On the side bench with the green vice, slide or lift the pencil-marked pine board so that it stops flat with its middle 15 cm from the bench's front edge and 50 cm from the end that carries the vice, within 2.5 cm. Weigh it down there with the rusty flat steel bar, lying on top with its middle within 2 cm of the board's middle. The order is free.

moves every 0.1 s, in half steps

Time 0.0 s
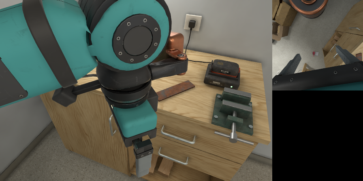C542 R500581295500600500462500593110

R497498499
R507500519504500491500
R518506550508498479500
R532512586513498467500
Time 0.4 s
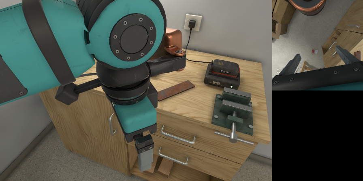C542 R502582299506600502462500593110

R540516611518498459500
R546520628518496457500
R548524636518496457500
R549526641518496459500
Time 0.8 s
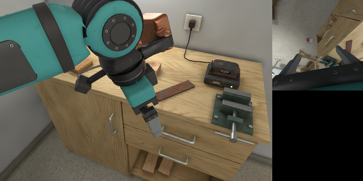C542 R510586319529595511461501592110

R549530641516496465500
R545534638514496473500
R544538637510496482500
R543542635507496491500
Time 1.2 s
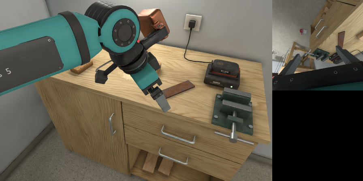C542 R517592342542589518459501591110

R542546633504496495500
R541552632502496499500
R539556628502496499500
R539560624502496499500
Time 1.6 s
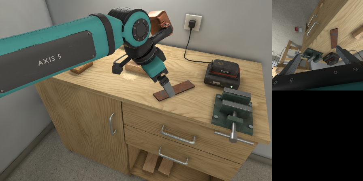C542 R524600364542589520457500590110

R538566622502496499470
R537570617502496499500
R538578615502496499500
R537584609500496500500
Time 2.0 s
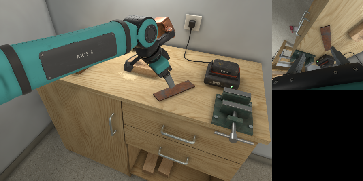C542 R530612383542589521455500589080

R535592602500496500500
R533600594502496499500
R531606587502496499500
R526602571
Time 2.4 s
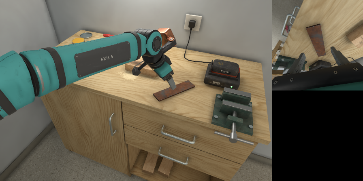C542 R536629399541589521453500589080

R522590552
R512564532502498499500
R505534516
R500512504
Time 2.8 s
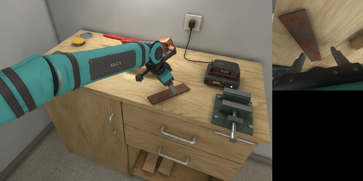C542 R538640405541588522453500588080

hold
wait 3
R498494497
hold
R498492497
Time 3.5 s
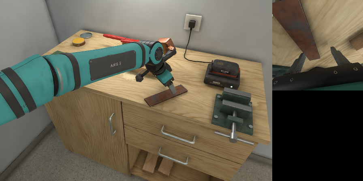C542 R538640405541588522453500588080

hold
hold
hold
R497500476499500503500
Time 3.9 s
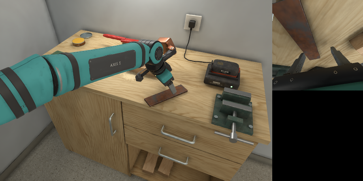C542 R538640405541588522453500588080

R494504455
R493514446
R494524455
R496524474
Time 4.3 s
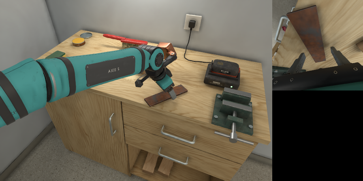C542 R537643398540589522453500588080

R497518488
hold
hold
hold
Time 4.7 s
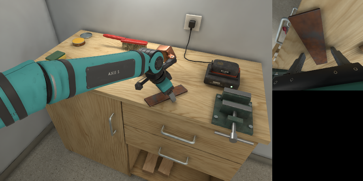C542 R537644397540589522453500588080

R499498498500500500460
R499498498500500500460
R499498498500500500460
R498496497500500500460
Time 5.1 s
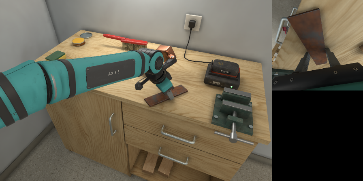C542 R537645397540589522453500588049

R498496497500500500490
R498496497500500500490
R498496497500500500490
hold
hold
R499496498
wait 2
R494474506500506500500
R488452519500512500500
R473432544500524500500
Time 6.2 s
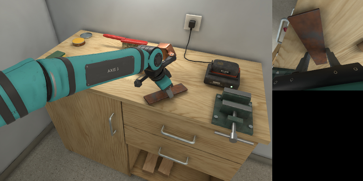C542 R536641399541589520456500590049

R460422566500536500500
R449434586500546500500
R442446598499550498500
R439462604501550497500
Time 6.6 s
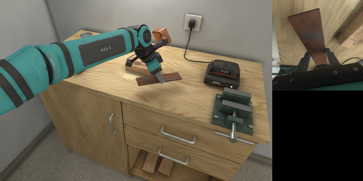C542 R528632413544589508480500598049

R438470607501550497500
R438478607502550499500
R436486608500550500500
R435494606500550500500
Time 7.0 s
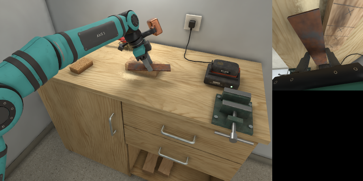C542 R519629428545589497506500600049

R435500606499548498500
R442506595499544498500
R451510578499536498500
R469508549500524500500
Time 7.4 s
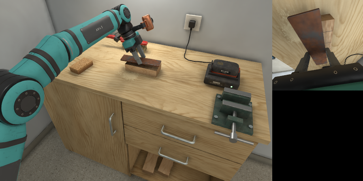C542 R510631445544589485531500595049

R483502522
hold
hold
hold
hold
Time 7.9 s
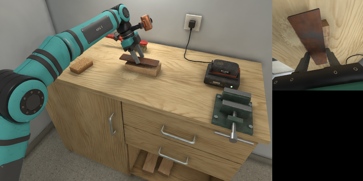C542 R508632448543589483536500593049

R510496494500502500500
R522498489502504499500
R528504488502506499500
R522510489
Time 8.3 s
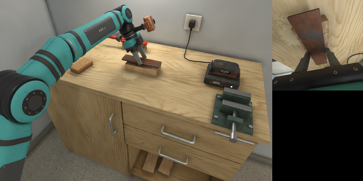C542 R511633447542589483538500592049

R512508493
R504508495500502500540
R502502496500500500540
R501500497500500500540
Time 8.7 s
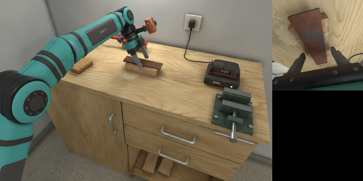C542 R512634446542589482539500592089

R501502497500500500527
R499498498
hold
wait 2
R500514496499500498500
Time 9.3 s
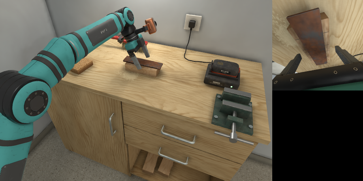C542 R512635446542589482539500592106

R501532495
R501542495
R502540496499500498500
R501524497
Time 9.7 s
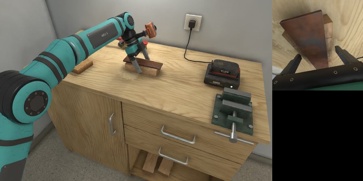C542 R513640446543589482539500592106

hold
hold
R498496497500500500460
R498496497500500500460
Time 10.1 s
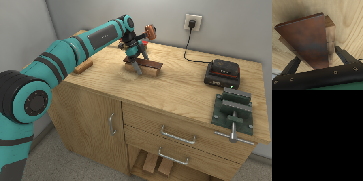C542 R513643446543588481539500592094

R498496497500500500460
R499496498500500500490
R499496498500500500490
R499496498500500500490
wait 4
R503484482
R509472464
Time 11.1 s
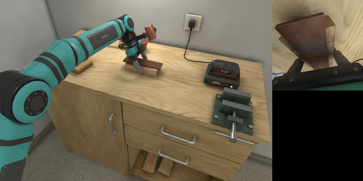C542 R513643445543588481539501592079

R519466430
R525466406502500499500
R529478392
R528494395
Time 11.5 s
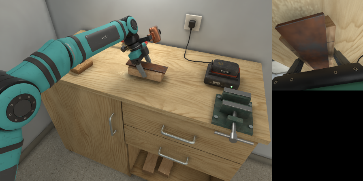C542 R518639431543588482539500592079

R523508417
R513518443
R506514471
hold
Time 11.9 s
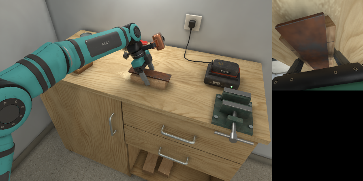C542 R520643422543588482539500592080

hold
hold
R496492498
R498494497500500500530
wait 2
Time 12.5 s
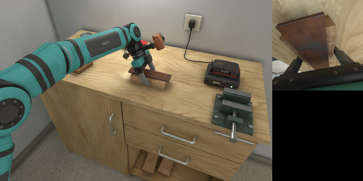C542 R520642421543588481539500592103

hold
R499494498
R496472500
R488446503
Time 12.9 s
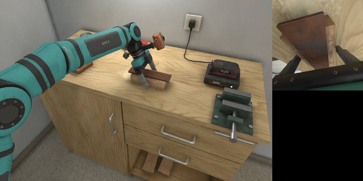C542 R520641422543588481539500592109

R478418506
R468402509
R460394515
R453396519
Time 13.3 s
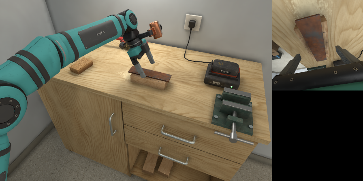C542 R516627423543588481539500592109

R448408519
R450424518
R467450510
hold
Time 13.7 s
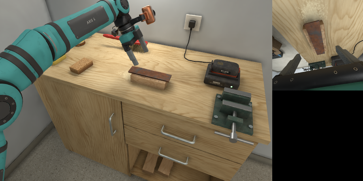C542 R509615426543588481539500592109

R493490500
hold
hold
hold
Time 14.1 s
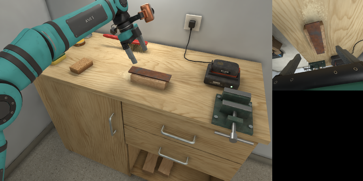C542 R508614427543588481539500592109

hold
hold
hold
hold
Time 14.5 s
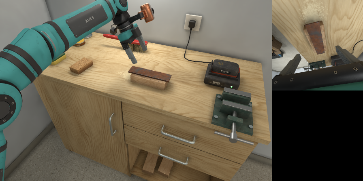C542 R507614427543588481539500592109

hold
hold
hold
hold
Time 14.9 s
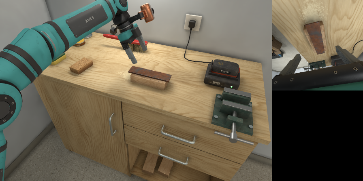C542 R507614427543588481539500592109

done
